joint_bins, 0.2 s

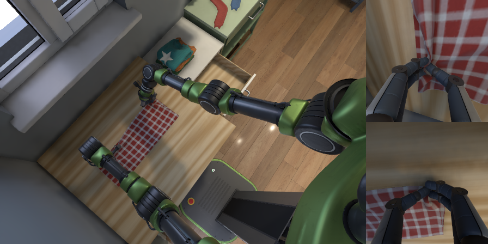R joints -2 44 27 41 -75 78, 682 -134 773, 0 -1 -100, 2 -100 1, 0, tips 0 -3 138, 12 5 141, -12 8 143. L joints 0 31 54 -4 -109 -6, 638 224 782, 26 0 -96, -96 11 -26, 0, tips 0 6 146, 12 -5 148, -12 -5 147. Torso joints 646. Base. Camera 285 133 1918, 15 -24 -96, -79 -61 3

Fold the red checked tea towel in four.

127 131 121 129 131 126 0 128 127 129 128 128 128 128 129 129 128 128 127 128 128 128 0 128 128 128 128 128 128 128 128 128 128 128 128 128
